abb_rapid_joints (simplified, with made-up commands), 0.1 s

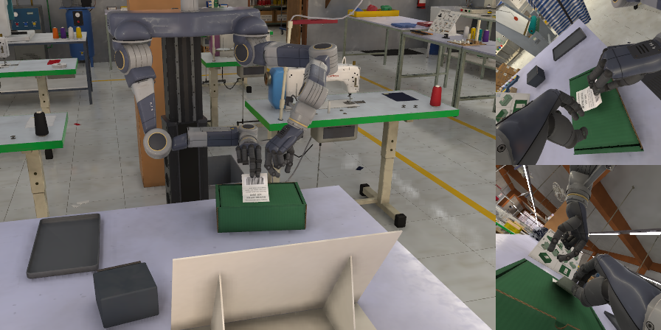R joints -19 32 -63 72 -58 -97 92, 510 59 124, 72 -25 -64, 61 -21 77, 0, tips 16 43 123, 24 55 125, 6 54 124, -10 43 56, -22 42 51. L joints 26 90 -100 56 122 -68 -66, 581 114 157, 0 14 -99, -3 99 14, 20, tips 15 -29 124, 23 -64 125, 6 -64 125, -10 -40 66, -21 -39 60. Torso joints 700. Base. Camera 1885 -482 732, -87 33 -36, 35 94 0
T_ROB_R: MoveAbsJ [-19.3,32.4,-63.4,72.5,-58.2,-96.9,91.9], v10, fine, tool0;
T_ROB_R: g_MoveTo 0.0;
T_ROB_R: Set_thumb [16.1,43.3,122.6];
T_ROB_R: Set_index [23.6,54.5,124.7];
T_ROB_R: Set_middle [6.3,54.4,124.2];
T_ROB_R: Set_ring [-10.1,42.7,55.8];
T_ROB_R: Set_little [-21.9,41.9,50.8];
T_ROB_L: MoveAbsJ [26.2,90.2,-100.0,56.1,122.2,-67.8,-66.0], v10, fine, tool0;
T_ROB_L: g_MoveTo 20.0;
T_ROB_L: Set_thumb [15.0,-29.1,124.3];
T_ROB_L: Set_index [23.3,-64.0,125.0];
T_ROB_L: Set_middle [6.3,-64.2,124.9];
T_ROB_L: Set_ring [-9.7,-40.0,66.0];
T_ROB_L: Set_little [-21.5,-39.0,59.8];
Set_torso [699.9];
Set_base [0.0,0.0,0.0];

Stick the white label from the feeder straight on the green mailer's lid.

T_ROB_R: MoveAbsJ [-20.2,31.7,-63.4,70.8,-58.4,-96.9,93.8], v100, fine, tool0;
T_ROB_R: Set_thumb [16.1,47.8,121.1];
T_ROB_R: Set_index [23.1,52.0,123.2];
T_ROB_R: Set_middle [6.3,52.4,123.2];
T_ROB_R: Set_ring [-10.3,43.0,55.5];
T_ROB_R: Set_little [-21.2,41.0,51.5];
T_ROB_L: g_MoveTo 19.9;
T_ROB_L: Set_thumb [15.1,-29.1,123.9];
T_ROB_L: Set_index [23.3,-64.2,125.1];
T_ROB_L: Set_middle [6.5,-64.8,124.8];
T_ROB_L: Set_ring [-10.5,-40.1,65.6];
T_ROB_L: Set_little [-20.5,-39.0,59.3];
